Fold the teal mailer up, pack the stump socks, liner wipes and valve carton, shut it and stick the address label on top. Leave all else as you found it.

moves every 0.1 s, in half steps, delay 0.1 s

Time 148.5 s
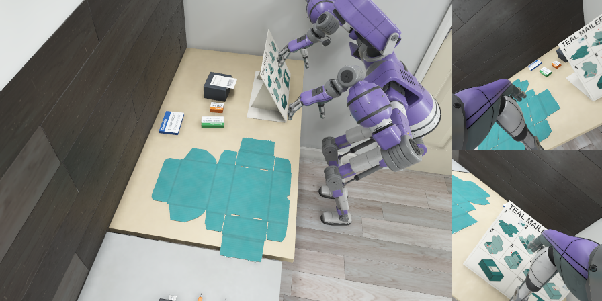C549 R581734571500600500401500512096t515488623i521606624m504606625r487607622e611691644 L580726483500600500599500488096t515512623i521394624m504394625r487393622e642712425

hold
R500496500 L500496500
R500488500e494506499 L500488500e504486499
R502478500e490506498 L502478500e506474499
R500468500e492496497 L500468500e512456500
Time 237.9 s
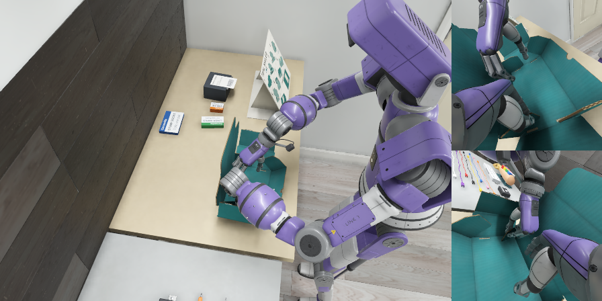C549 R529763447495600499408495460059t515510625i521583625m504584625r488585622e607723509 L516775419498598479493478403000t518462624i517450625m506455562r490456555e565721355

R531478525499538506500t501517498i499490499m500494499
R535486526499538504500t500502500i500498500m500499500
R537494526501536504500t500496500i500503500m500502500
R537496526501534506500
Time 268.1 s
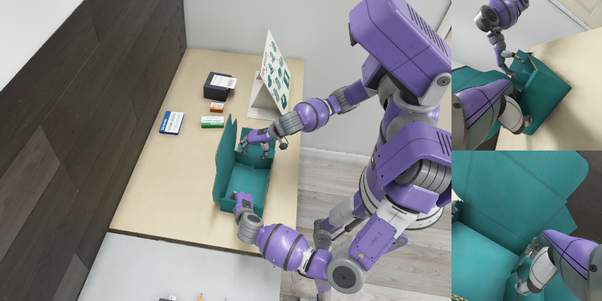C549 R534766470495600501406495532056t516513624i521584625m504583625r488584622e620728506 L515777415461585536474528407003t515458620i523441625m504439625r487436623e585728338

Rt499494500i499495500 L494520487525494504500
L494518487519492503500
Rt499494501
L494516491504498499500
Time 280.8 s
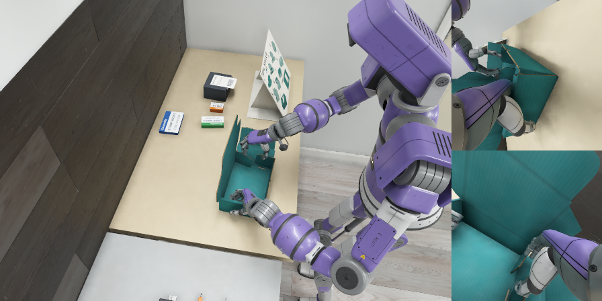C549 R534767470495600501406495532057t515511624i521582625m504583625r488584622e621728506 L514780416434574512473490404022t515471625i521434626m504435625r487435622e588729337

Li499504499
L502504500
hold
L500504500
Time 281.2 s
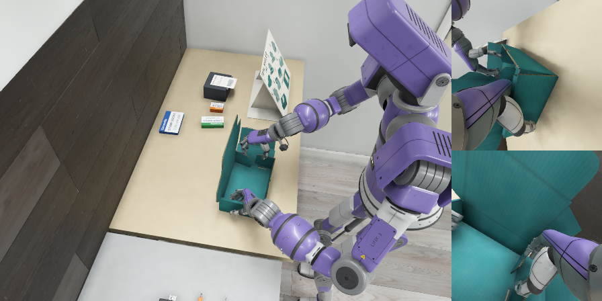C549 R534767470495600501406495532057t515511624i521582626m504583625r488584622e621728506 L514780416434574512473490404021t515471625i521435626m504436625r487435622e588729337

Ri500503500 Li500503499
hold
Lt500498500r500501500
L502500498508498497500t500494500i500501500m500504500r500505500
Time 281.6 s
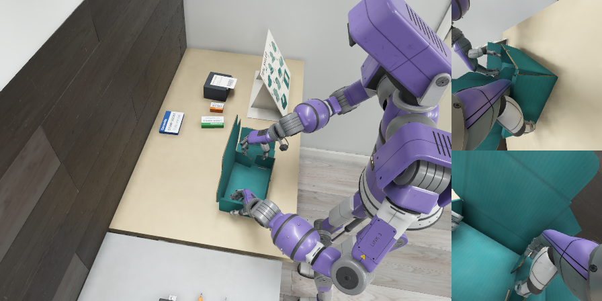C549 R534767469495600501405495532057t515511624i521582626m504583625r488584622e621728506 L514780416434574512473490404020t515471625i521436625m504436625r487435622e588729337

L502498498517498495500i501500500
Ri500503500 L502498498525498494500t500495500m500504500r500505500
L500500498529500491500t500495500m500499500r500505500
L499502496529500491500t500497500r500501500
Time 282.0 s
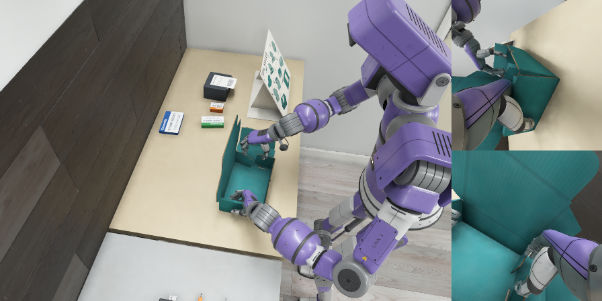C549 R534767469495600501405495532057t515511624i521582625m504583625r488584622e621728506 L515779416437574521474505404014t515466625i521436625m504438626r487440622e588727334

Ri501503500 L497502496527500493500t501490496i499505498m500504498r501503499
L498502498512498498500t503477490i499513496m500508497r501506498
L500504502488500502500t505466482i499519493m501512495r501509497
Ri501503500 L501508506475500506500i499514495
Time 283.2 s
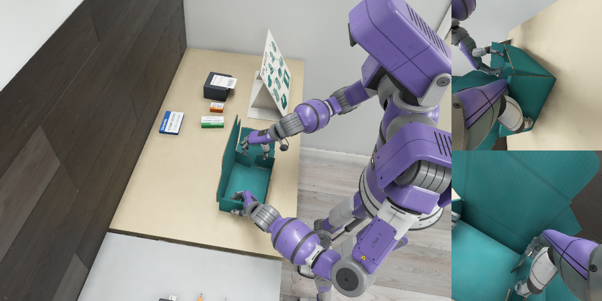C549 R534767469495600501405495532058t515511624i521584625m504583625r488584622e621728506 L514782417435575515475497403008t513464624i520442624m504441624r488441622e587728336

Li499500500m500501500
Ri499500500 L499526496t502495499
Ri499500500
Ri500499500 Lt503494498
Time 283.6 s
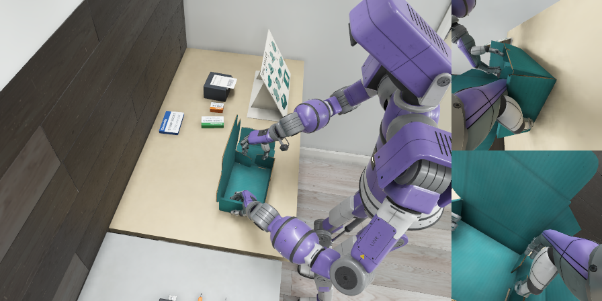C549 R534767470495600501406495532058t515511624i520584626m504583625r488584622e621728506 L514782417437576514475497403008t513465624i520442624m504442624r488441622e587728336

Lt503493498
Lt503493498
Ri501499500 Lt503492498
Li501501500
R500500500 Lt503491498m501501500
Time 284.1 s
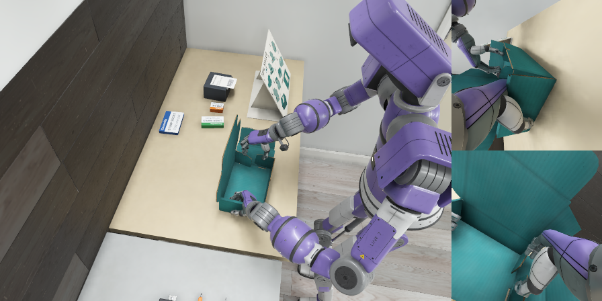C549 R534767470495600501406495532058t515511624i521584625m504583625r488584622e621728506 L514782417437576513476497403007t514464624i520441624m504442624r488441622e587728336

R500486500 Lt504491497
R498468500 Lt504490497
R498456500t500499500i501500500m500501500r500501500 Li500501499
R501462492500488500500t500497500i500502500m500502500r500502500 Lm500501499
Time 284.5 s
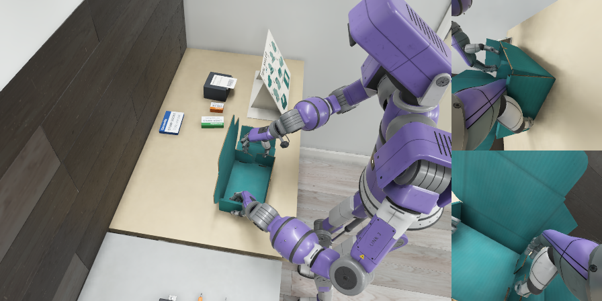C549 R535761470496600501405496532057t515511624i522583625m504583625r488584622e619728507 L514783416436576513476497403006t515463624i521441624m505442624r488441622e586728336

R505476481502474500500m500502500 Lt503490496i499501499
R507486472502466500500i499502500
R505490473502464502500 Lm499501500
R503492473502464502500 Lt503495498i500498501m499497501r500498500
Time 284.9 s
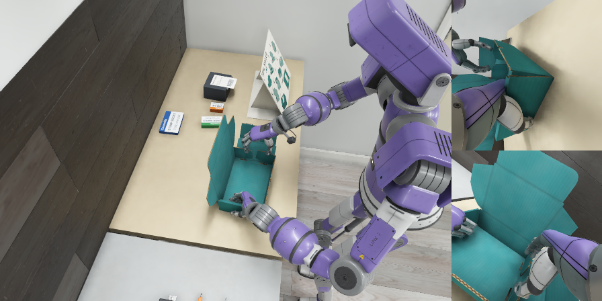C549 R536757464495600502401495509062t515508624i521585625m504585625r488586622e619725510 L514783416436576514475497403006t515462623i520441623m505442624r488441622e586728336

R499494474502464502500 Lt501497499i501496501m499498501r500501500
R495496470500464500500 Lt501493498i501499501m500500501
R493498471500464500500 Lt501488496i501501500m500503499
R489500473502466502500 Lt501487496i501502500
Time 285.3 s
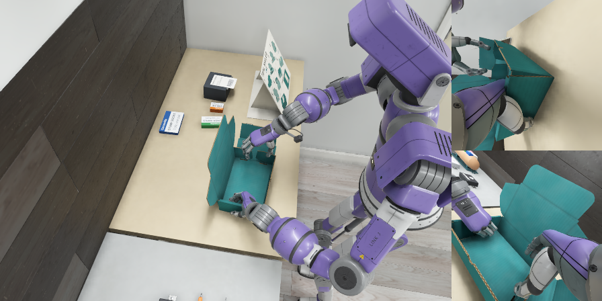C549 R536755458494600502402494482062t515508624i521585625m504585625r488586622e616722513 L514783416436576514475497403006t515463623i520441623m504441625r488442622e586728336

R485502472502464502500 Lt501489497
R485502472502464502500 Lt501490497i500501500m500501500
R483502472502464502500 Lt501492497i500499500
R481502473500466500500 Lt501494498m500499500
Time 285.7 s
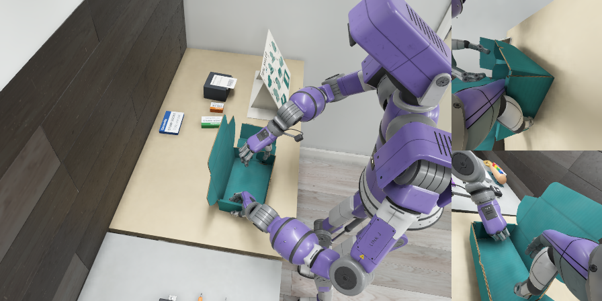C549 R533756452491600502411493455062t515508624i521585625m504585625r488586622e611719514 L514783416436575514475497403006t515462623i520441623m504442624r488442622e587728336

R481502471500466500500 Lt500497499i501497501
R481502471502464502500 Lt500496499
R481502473502464502500 Lt501494498i500498501
R479502471500464502500e461482497 Lt501493498i500499501m500501500
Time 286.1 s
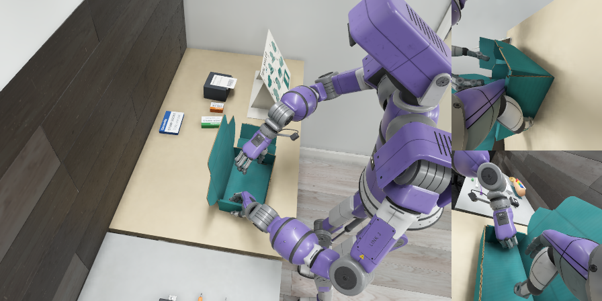C549 R529756445490600501426494433062t515508624i521585625m504585625r488586622e603717513 L514783416436575514475497403007t515463623i520441623m504441624r488442622e587728336

R478502469500464502500
R478502469502466502500
R476504470502466502500 Lt501494498
R476506470502464500500 Lt501495499i501497501m500499500
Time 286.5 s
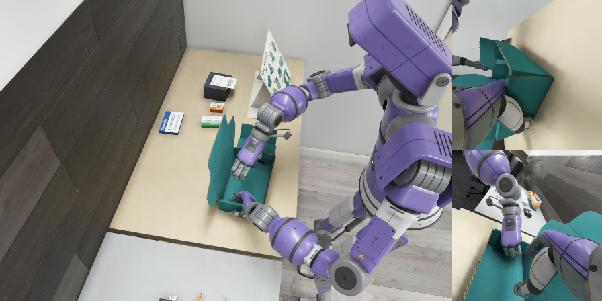C549 R524756438489599500447494415062t515508624i521585625m504585625r488586622e594713511 L514783416436575514475497403007t515463623i520441624m504442624r488442622e586728336

R474508470502464500500 Lt500496499
R467520459502472502500 Lt500497499i501496501
R460536444500484502500
R468530455500494500500
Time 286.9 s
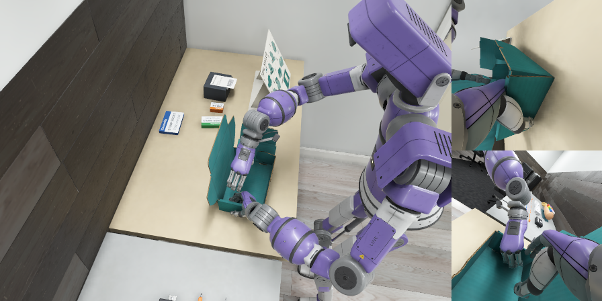C549 R517761429488599499466495406062t515508624i521585625m504585625r488586622e584713501 L514783416436575514475497403008t515463624i521441623m504441624r488442622e587728336

R487512482 Lt500495499i500497501
Lt501493498i500499501m500501500
Lt501492498
Lt501493498
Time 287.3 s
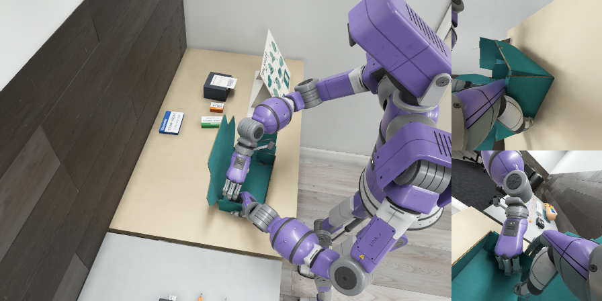C549 R515762427488599499466495406062t515508624i521585625m504585625r488586622e583714498 L514783416436575514475497403007t515463624i520441624m504441624r488442622e586728336

Lt501495499i501497501
Lt500497499i501496501m500499500
R496500503 Lt500498499
Lt500499500i500495502
Lm500499501
R498502500 Lt500496499i500497501
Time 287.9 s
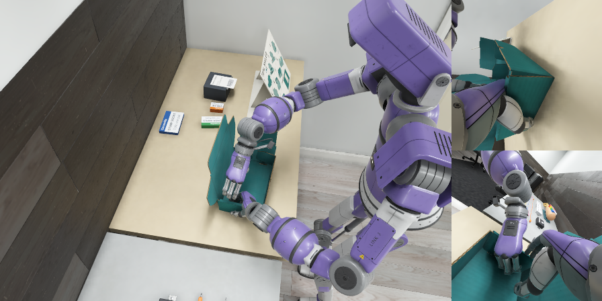C549 R515762427488599499466495406062t515508624i521585625m504585625r488586622e583713498 L514783416436575514475497403008t515464624i520442624m504440625r488442622e587728336

Lt500496499i501496501
R497502496500498500500 Lt500498499i501495501
R492506491500492498500 Lt500499500i501494502
R492512487499490496500
R495522493500494498500
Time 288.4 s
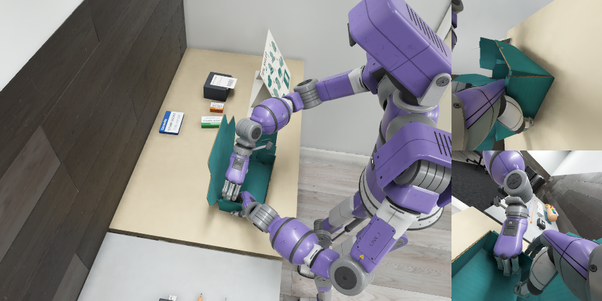C549 R514763425490599498470495405062t515508624i521585625m504585625r488586622e581713496 L514783416436575514475497403009t515464624i520441624m504440625r488442622e586728336

R498526498 Lt500499500
R498516500
Lt500500499
R501514506502500498500m500502501 L506520501495502505500
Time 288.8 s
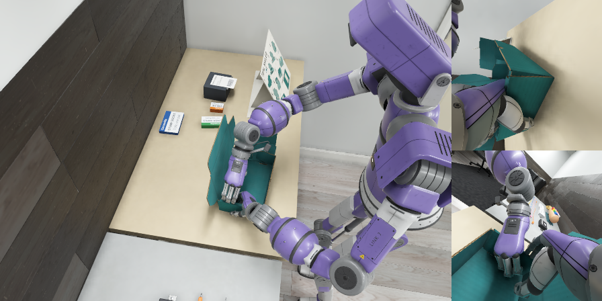C549 R514765425489599497471494404062t515508624i521586625m504584624r488586622e581714495 L514783416436575514475497403009t515465624i520441624m504440625r488442622e586728336

R502514510 L507520503489502506500
R502514512m500503501 L505520503487502506500t500498500
R502514510i501498501m500504502 L504520501489502506500t501493499i500497501m500501499
Ri501498500m500505502 Lt501490498i500498501m500502499
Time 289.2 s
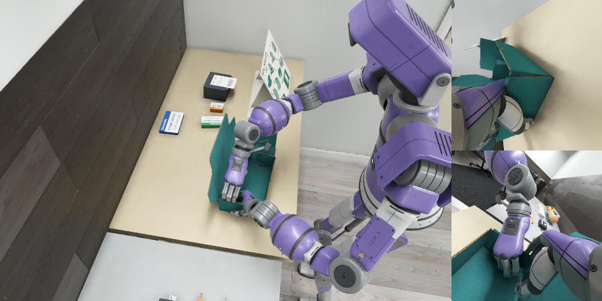C549 R514765426489599496471493405062t515508624i521586625m504583624r488586622e582714496 L514783417434575509474489404009t515465624i520442624m504440625r488442622e587729338

R501514504 L504520497498500502500t501493498i500497501
Rm499506502 Lt501495499i501496501m501500500
Lt501497499i501495501m500499500
Rm499507502 Lt500498499
Rm499507503 Lt500499500i501494502m500499501
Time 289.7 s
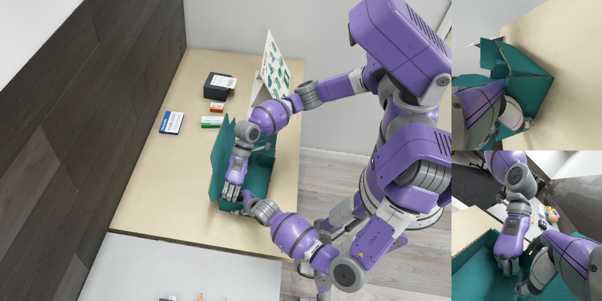C549 R514765426489599496471493405062t515508624i521586625m504583624r488586622e582714496 L514783417434575508475488404008t515464624i520441623m504441624r488442622e587729338

R500512502i500497501m499508503 Lt500498500i501495502
R501504504503496493500 Lt501495499i501496501
R503498504502494489500m499509502 Lt501496499
R503500504i500496500 Lt500498499i501495502
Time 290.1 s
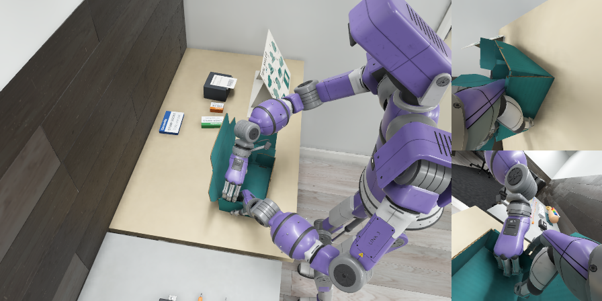C549 R515765427491600496473493404063t515508624i521587626m503585626r488586622e581713496 L514783417434575508475488404008t515464624i520442623m504440625r488442622e587729338

R503504504m501507500
R500514502i500497499 L504522497t500499500i500494502
R500522500m501505500 L504526497t500499500
R502528502 Lt500499500
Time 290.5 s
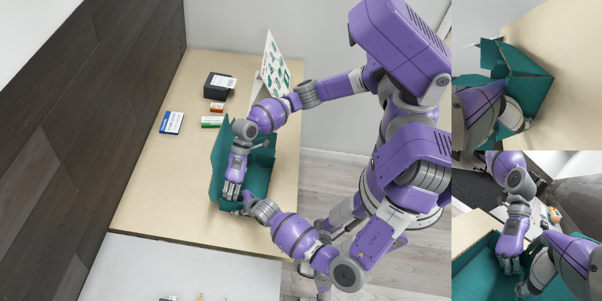C549 R515765427493600495473493404063t515508624i522585625m503587626r488586622e581713496 L514783417434575508475488404009t515465624i520442623m504440625r488442622e587729339

R502530502m501505500 L504528497i501493502
Lt500499500m500499500
Ri499498501m501505501
Rm501505501
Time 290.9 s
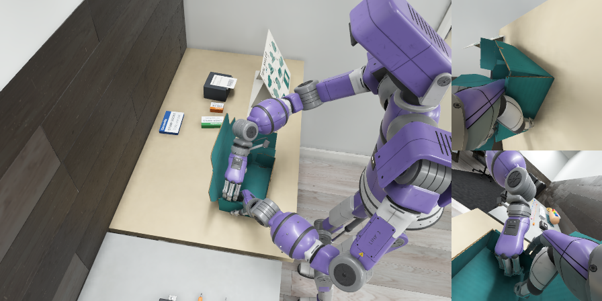C549 R515765427492599493473491404062t515508624i521585624m504586625r488586622e582714496 L514783417434575508475488404010t515466625i520442623m504439625r488442622e586729339

hold
hold
R500528502i499499501
hold
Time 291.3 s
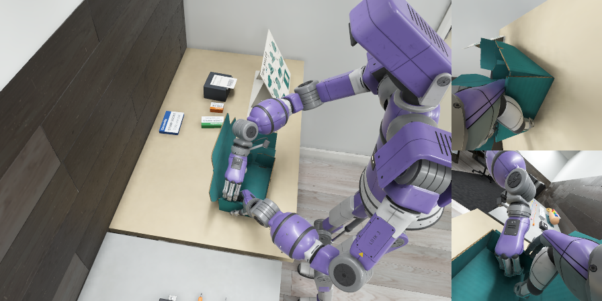C549 R515765427492599493473491404062t515508624i521585625m504586625r488586622e582714496 L514783417434575508475488404010t515466625i520443623m504439625r488442622e586729339

Lt500499500
Rm501504500 Li501495502
Ri499500501 Lt500499500i500499500
Lt500501500m500499500r500499500
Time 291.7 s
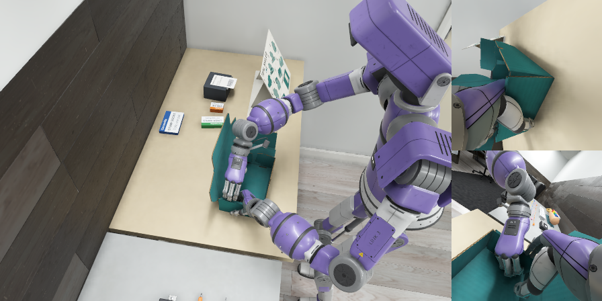C549 R515765427492599492474491404062t515508624i521584625m504586625r488586622e582714496 L514783417434575509475489404010t515466625i520443623m504439625r488442622e586729339

Lt500502500i500498500m500498500r500498500
Rm500498500 Lt500502500i500496501m500497500r500497500
Ri500502501m499496500 Lt500503500i500495501m500497500r500497500
Ri500503502 Lt501507499i501489502m500496500r500493500
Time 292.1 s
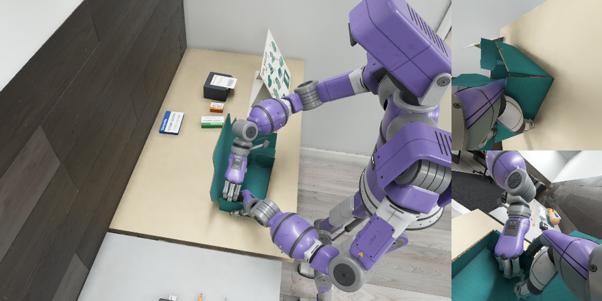C549 R515765427493599492474491404062t515508624i520583625m505588625r488586622e582714496 L514784417434575508475488404015t514469625i519443622m504436625r488439622e586729339

Ri500503501 Li501485503
Ri500503501 Lt501505499i502482504
R501528504i501503500 Li502480505
L504520499i503482505
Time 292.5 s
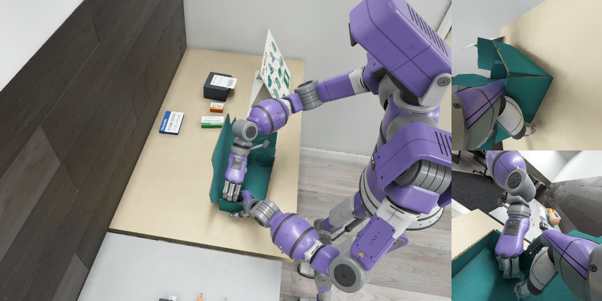C549 R515765427493599493474491404063t515508624i521585626m504586626r488586622e582714496 L514784417434574508475488404024t515476624i520440622m504433625r488433622e587729338

L504508499t500497500i502489504m500501500r500503500
R500522502 L504498499t500489498i501495502m500503499r500504500
R503512504i500501500 L504486501t501481495i500501500m500505498
R503496504 L502482502t501482495i500504499m500505498
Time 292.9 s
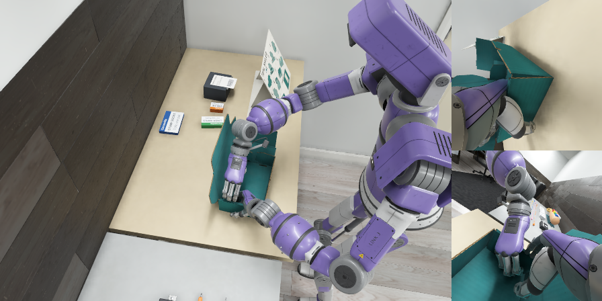C549 R515765427493600493474492404063t515508624i521587626m504586626r488586622e582714496 L514782416434574508474488404014t516466622i521436624m504436624r488436622e587729337

R502476502i500500499 L500488500t499508503i500497502m500497501r500496500
R500466500 Lt499515504i501495502
R500480500i500499500 L502502500t499515504i501495502
Lt500505500i500498500
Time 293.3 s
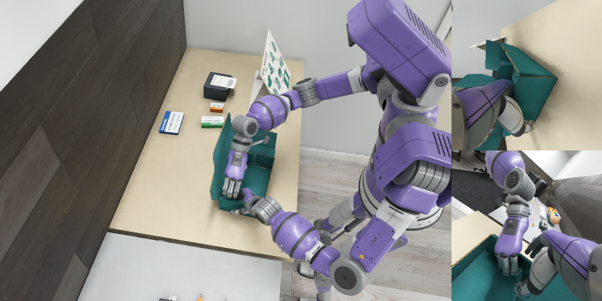C549 R515760428493600496473495404063t515508624i521587625m504586626r488586622e580712498 L514780416433574508474488404026t515474625i521433626m504433625r487433622e587728337

Lt500499500
Ri500499500 Li500501500
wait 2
R504506499 L502506500
R504508499 L504506501
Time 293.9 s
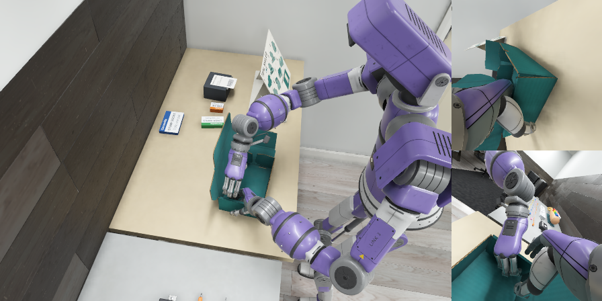C549 R515760428493600497473495404063t515508624i521585625m504586626r488586622e581712498 L514780416433574508474488404025t515473625i521433626m504433625r487432622e587728337

hold
hold
hold
hold
Re508518488
